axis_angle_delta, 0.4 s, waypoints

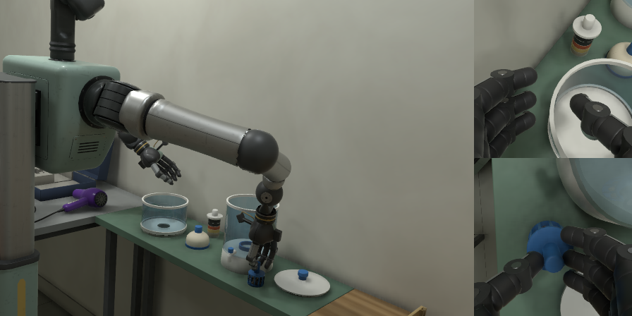R 464 -399 868, 10 13 -99, 99 12 12, 16, tips 0 -17 144, 23 16 146, 0 16 146, -23 16 146. L 602 142 972, 37 -67 -64, -88 -48 -1, 29, tips 0 24 145, 23 -23 146, 0 -23 146, -23 -23 146. Camera -698 -1248 1506, 75 62 -22, 65 -75 9

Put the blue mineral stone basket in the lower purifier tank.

right position: 0.0 0.0 -0.1; gripper: 0.0; thumb: 0.0 0.9 -0.3; index: 0.0 -0.6 -0.1; middle: 0.0 -0.8 -0.2; ring: 0.0 -0.6 -0.1
left position: 0.0 0.0 0.0; gripper: 3.0; thumb: 0.0 0.1 0.0; index: 0.0 0.0 0.0; middle: 0.0 0.0 0.0; ring: 0.0 0.0 0.0
